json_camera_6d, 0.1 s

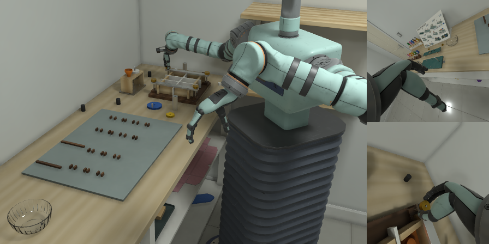R -86 -298 2093, -1 88 48, -21 -47 85, 28, tips 11 20 104, 19 59 105, 4 61 105. L 60 26 932, -2 88 48, 91 -19 38, 81, tips 13 10 103, 18 -89 104, 3 -90 105. Base. Camera 828, 2 -88 -48
{"right": {"position": [-0.086, -0.298, 2.093], "rotation": [-0.977, 0.091, -0.194, -0.214, -0.472, 0.855], "gripper": 0.028, "thumb": [0.011, 0.020, 0.104], "index": [0.019, 0.059, 0.105], "middle": [0.004, 0.061, 0.105]}, "left": {"position": [0.060, 0.026, 0.932], "rotation": [-0.422, -0.440, 0.793, 0.907, -0.189, 0.378], "gripper": 0.081, "thumb": [0.013, 0.010, 0.103], "index": [0.018, -0.089, 0.104], "middle": [0.003, -0.090, 0.105]}, "base": [0.000, 0.000, 0.000]}

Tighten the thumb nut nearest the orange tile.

{"right": {"position": [-0.085, -0.298, 2.093], "rotation": [-0.977, 0.091, -0.194, -0.214, -0.472, 0.855], "gripper": 0.023, "thumb": [0.012, 0.023, 0.105], "index": [0.020, 0.057, 0.106], "middle": [0.005, 0.057, 0.105]}, "left": {"position": [0.060, 0.026, 0.932], "rotation": [-0.422, -0.439, 0.793, 0.906, -0.188, 0.378], "gripper": 0.081, "thumb": [0.013, 0.010, 0.103], "index": [0.018, -0.089, 0.104], "middle": [0.003, -0.090, 0.105]}, "base": [0.000, 0.000, 0.000]}
